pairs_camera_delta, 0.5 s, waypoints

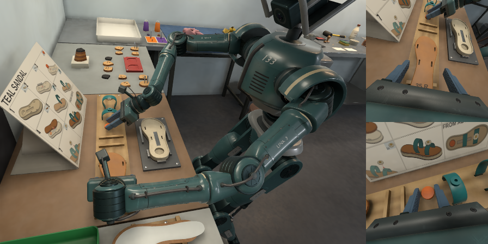R -293 6 913, -84 50 19, -20 -62 76, 36. L -196 166 654, -25 5 97, 97 -2 25, 86. Base. Camera 1443, 14 -79 -60

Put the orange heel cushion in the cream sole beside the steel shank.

R: position x=+4 y=-11 z=-11 grip=-9 | base forward=+0 left=+0 turn_left=+0.0
